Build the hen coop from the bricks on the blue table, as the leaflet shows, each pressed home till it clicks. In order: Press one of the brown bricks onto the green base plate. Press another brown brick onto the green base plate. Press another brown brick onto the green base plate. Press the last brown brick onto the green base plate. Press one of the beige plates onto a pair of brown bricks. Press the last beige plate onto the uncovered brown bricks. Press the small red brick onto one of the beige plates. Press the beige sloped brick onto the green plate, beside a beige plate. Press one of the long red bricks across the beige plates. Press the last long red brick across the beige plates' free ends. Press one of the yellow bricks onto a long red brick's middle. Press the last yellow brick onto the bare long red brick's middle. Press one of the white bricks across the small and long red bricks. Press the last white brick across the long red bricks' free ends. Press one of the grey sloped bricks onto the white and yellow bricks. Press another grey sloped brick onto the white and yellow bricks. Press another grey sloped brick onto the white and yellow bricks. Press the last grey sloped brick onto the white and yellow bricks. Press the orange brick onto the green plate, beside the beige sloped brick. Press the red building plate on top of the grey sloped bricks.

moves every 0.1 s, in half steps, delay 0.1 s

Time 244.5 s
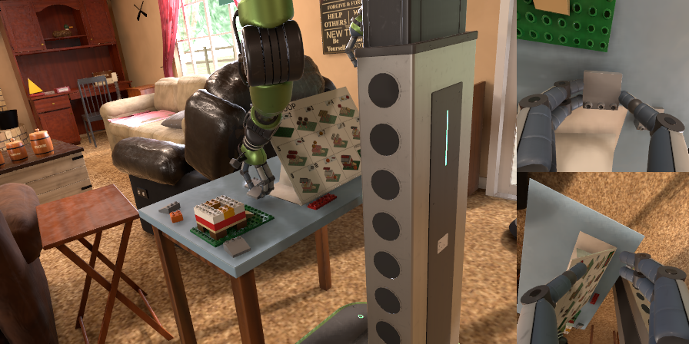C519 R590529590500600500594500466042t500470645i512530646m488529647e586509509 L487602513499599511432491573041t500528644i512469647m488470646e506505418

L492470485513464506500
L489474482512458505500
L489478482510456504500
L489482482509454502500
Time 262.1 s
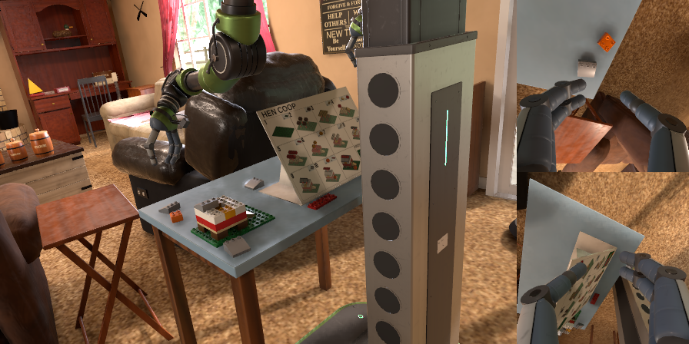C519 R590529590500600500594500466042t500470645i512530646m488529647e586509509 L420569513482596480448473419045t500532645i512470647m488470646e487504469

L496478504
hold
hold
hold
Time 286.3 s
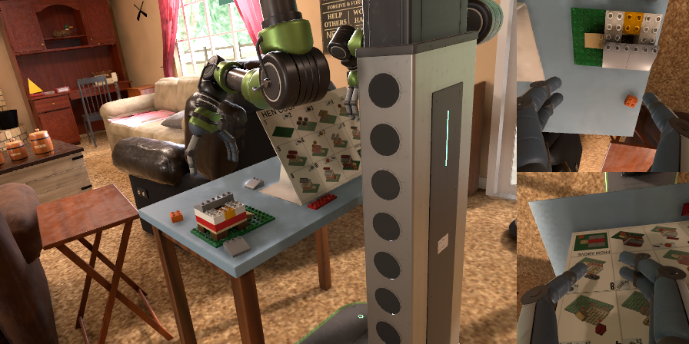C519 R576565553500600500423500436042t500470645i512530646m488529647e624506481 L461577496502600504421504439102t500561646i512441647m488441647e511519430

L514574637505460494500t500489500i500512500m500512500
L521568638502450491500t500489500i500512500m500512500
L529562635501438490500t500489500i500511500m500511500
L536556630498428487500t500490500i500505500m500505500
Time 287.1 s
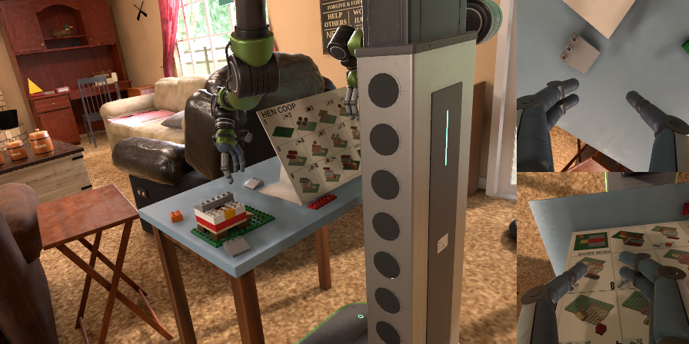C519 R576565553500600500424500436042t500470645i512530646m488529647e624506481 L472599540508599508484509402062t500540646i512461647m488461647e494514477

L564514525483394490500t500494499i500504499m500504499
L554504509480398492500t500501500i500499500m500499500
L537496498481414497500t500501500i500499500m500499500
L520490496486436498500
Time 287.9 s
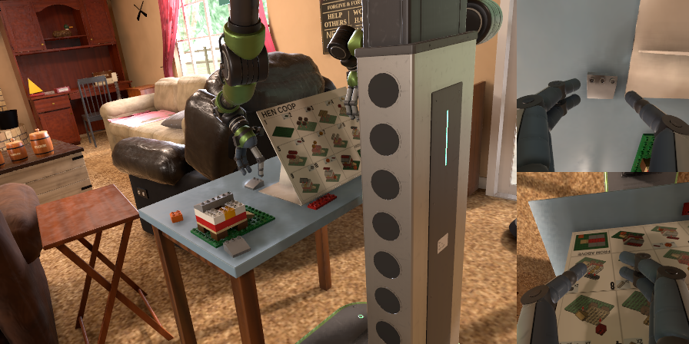C519 R576565553500600500423500436042t500470645i512530646m488529647e624506481 L484600545510600499563493423059t500539645i512463646m488462646e491511484

hold
L500514497
L500530497
L500540497
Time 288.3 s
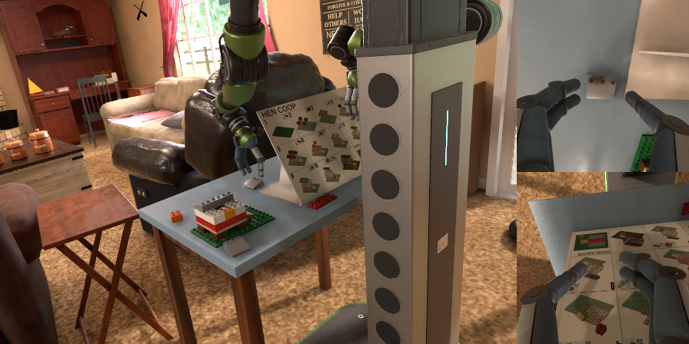C519 R576565553500600500423500436042t500470645i512530646m488529647e624506481 L484603545510600499564493423059t500539645i512463646m488462646e491510485

L500540497
L500532497
L501520499
L501510499
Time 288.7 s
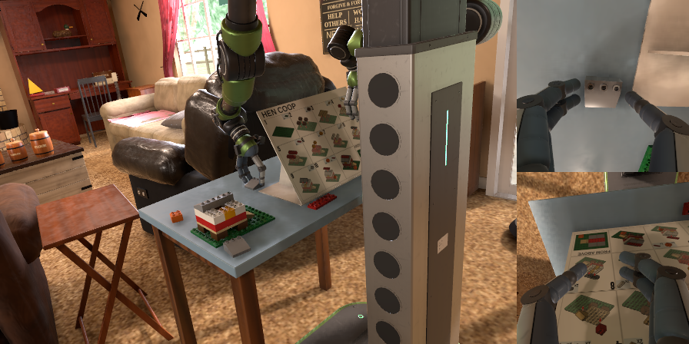C519 R576565553500600500423500436042t500470645i512530646m488529647e624506481 L484609545510600499564493423059t500539645i512463646m488462646e489508490

hold
hold
Lt500496500i500504500m500504500
Lt500488500i500512500m500512500
Lt500488500i500512500
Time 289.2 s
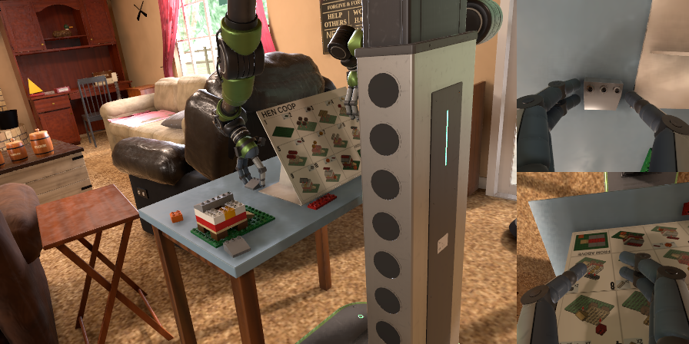C519 R576565553500600500424500436042t500470645i512530646m488529647e624506481 L484609545510600499563493423055t500537646i512464647m488464646e489507490

Lt500493500i500507500m500507500
Lt500491498i500506499m500506499
Lt500478492i500516495m500515495
Lt500467485i500525491m500525491
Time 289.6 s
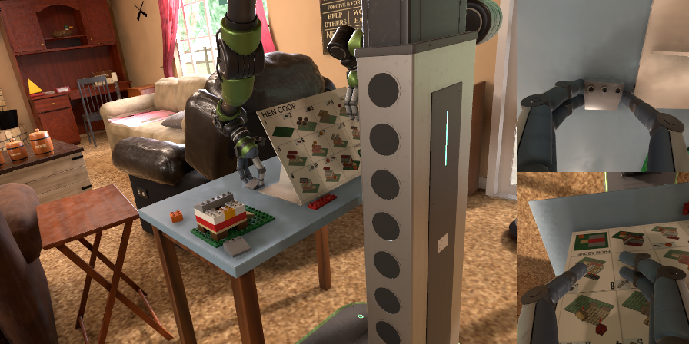C519 R576565553500600500423500436042t500470645i512530646m488529647e624506481 L484609545510600499563493423044t500531646i512470647m488470647e489507490

Li500526491m500526491
Lt500468487i500529490m500528491
Lt500469487
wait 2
L501488499
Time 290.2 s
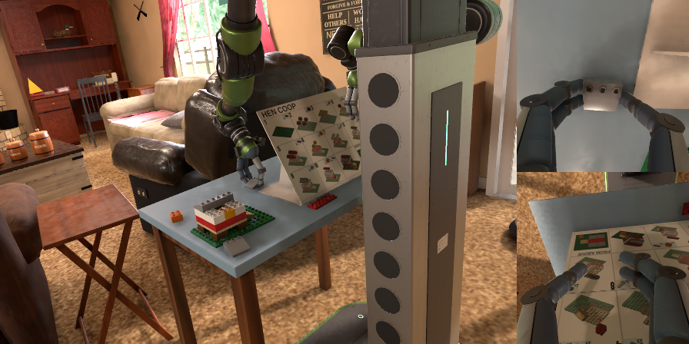C519 R576565553500600500423500436042t500470645i512530646m488529647e624506481 L484609545510600499563493423041t500528644i512470647m488470646e489507490

L501478499
L500464497
L500458497501498501500
L498460496503486500500
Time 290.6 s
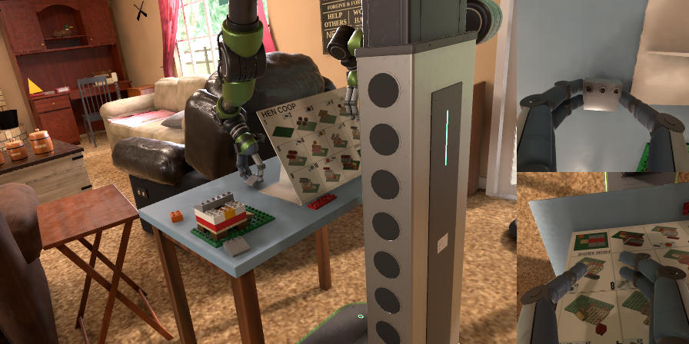C519 R576565553500600500423500436042t500470645i512530646m488529647e624506481 L484604545510600499564493423041t500528644i512470647m488470646e490510486

L500468494504474501500
L498472493504464501500
L495472490503460503500
L492472488503458503500
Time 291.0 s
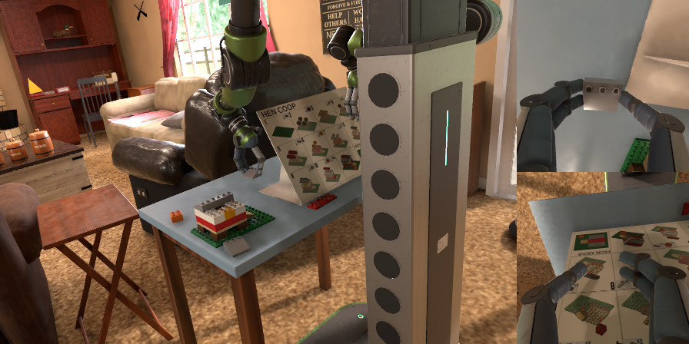C519 R576565553500600500423500436042t500470645i512530646m488529647e624506481 L483599544508600503577496436041t500528644i512470647m488470646e492514478

L491472483501458501500
L489474482503458500500
L488474478503458500500
L485478475501456501500
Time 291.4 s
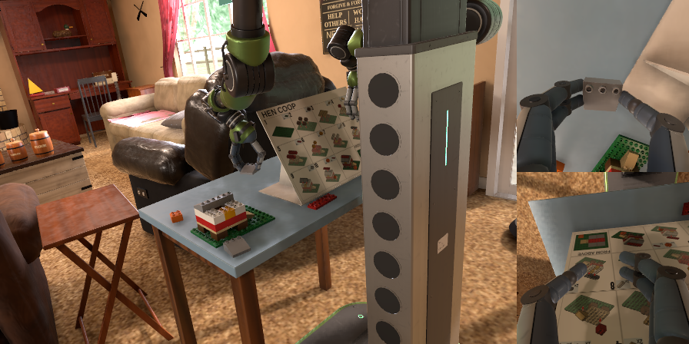C519 R576565553500600500423500436042t500470645i512530646m488529647e624506481 L481594542507600506590497457041t500528644i512470647m488470646e494517469

L485480472501454501500
L483482471500452500500
L482484470500452500500t500470488m500529490
L480486468500454500500
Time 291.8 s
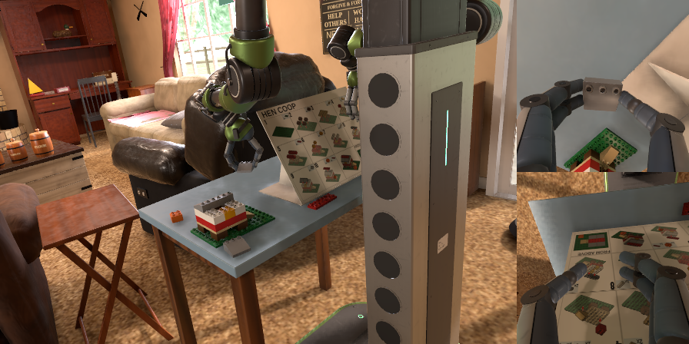C519 R576565553500600500423500436042t500470645i512530646m488529647e624506481 L478591537504600508599497484041t500528644i512470647m488470646e496519460

L480488468501454501500
L479488467501454501500
L477490466501454501500
L478490464500454500500
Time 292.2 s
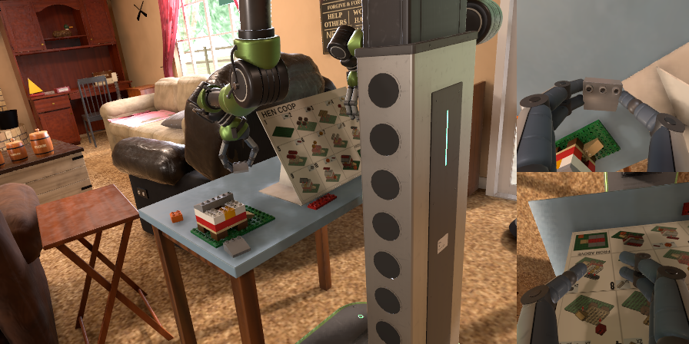C519 R576565553500600500423500436042t500470645i512530646m488529647e624506481 L474589532501600509599497512041t500528644i512470647m488470646e500520451

L477490463500452500500
L475490462499452501500
L474490460499454501500
L472486456499454501500
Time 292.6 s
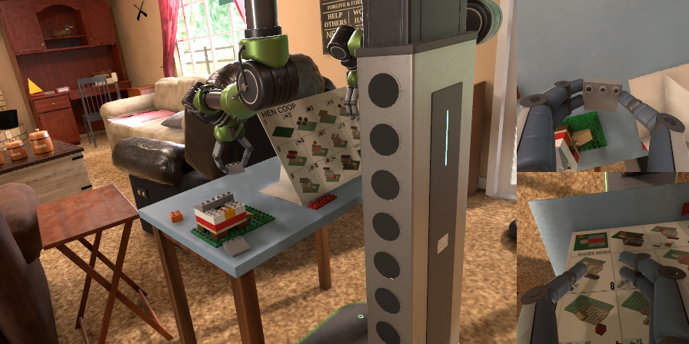C519 R576565553500600500423500436042t500470645i512530646m488529647e624506481 L470587525499600509592498540041t500528644i512470647m488470646e504520444

L469482453499456501500
L469478453499462501500
L471476458499472501500
L482482473499484501500
